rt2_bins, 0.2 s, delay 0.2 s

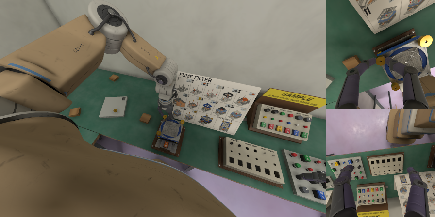R 271 -365 312, 0 0 -100, 0 100 0, 126, tips 0 -74 146, 0 74 147. L 370 177 99, 0 0 -100, -25 -97 0, 17, tips 0 17 145, 0 -17 146. Base. Head 28 55. Camera 81 33 644, 50 27 -82, 47 -88 0

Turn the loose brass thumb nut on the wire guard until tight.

0 128 128 128 128 128 128 0 128 128 128 128 128 128 128 128 128 128 128 62 215 128 136 130 128 116 132 128 128 128 128 128
